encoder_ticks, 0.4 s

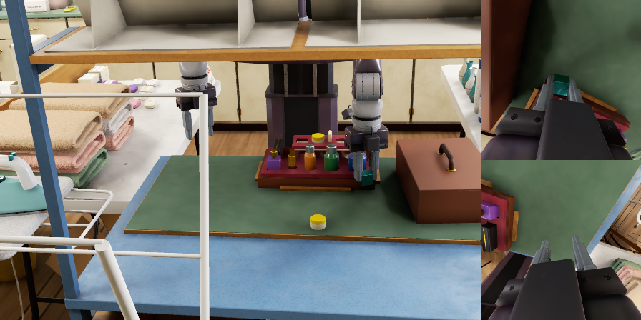R joints 4 21 56 67 0 36 -35, 468 -218 158, 0 0 -100, 52 -86 0, 45. L joints 2 60 15 76 0 27 18, 522 207 71, 1 0 -100, 33 -94 0, 29. Torso joints 837. Base. Camera 1955 171 750, -90 -17 -40, -16 98 -6
2096,2289,2688,2808,2050,2452,1644,45,2073,2733,2222,2918,2044,2361,2248,29,837,0,0,2048

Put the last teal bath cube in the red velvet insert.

2095,2289,2688,2807,2050,2452,1645,45,2033,2552,2238,3063,2049,2385,2423,26,837,0,0,2048
